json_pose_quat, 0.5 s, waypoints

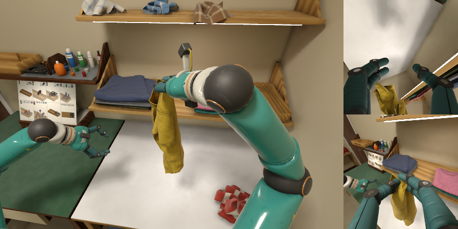R 468 -101 1385, 76 53 -38, 57 -82 -1, 0, tips 0 -8 145, 12 2 147, -12 10 145. L 506 169 1079, 53 -41 -74, 84 19 50, 51, tips 0 34 146, 12 -33 146, -12 -33 147. Base. Camera 47 -175 1601, 79 11 -60, 14 -99 -1
{"right": {"position": [0.468, -0.101, 1.385], "rotation": [0.172, -0.793, -0.245, -0.530], "gripper": 0.000, "thumb": [0.000, -0.008, 0.145], "index": [0.012, 0.002, 0.147], "middle": [-0.012, 0.010, 0.145]}, "left": {"position": [0.506, 0.169, 1.079], "rotation": [0.359, 0.636, 0.682, 0.034], "gripper": 0.051, "thumb": [0.000, 0.034, 0.146], "index": [0.012, -0.033, 0.146], "middle": [-0.012, -0.033, 0.147]}, "base": [0.000, 0.000, 0.000]}

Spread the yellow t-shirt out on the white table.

{"right": {"position": [0.489, -0.100, 1.387], "rotation": [0.174, -0.793, -0.247, -0.529], "thumb": [0.000, 0.019, 0.128], "index": [0.012, -0.021, 0.133], "middle": [-0.012, -0.008, 0.136]}, "left": {"position": [0.508, 0.158, 1.116], "rotation": [0.435, 0.587, 0.673, -0.116], "thumb": [0.000, 0.035, 0.146], "index": [0.012, -0.034, 0.146], "middle": [-0.012, -0.034, 0.146]}, "base": [0.000, 0.001, 0.000]}
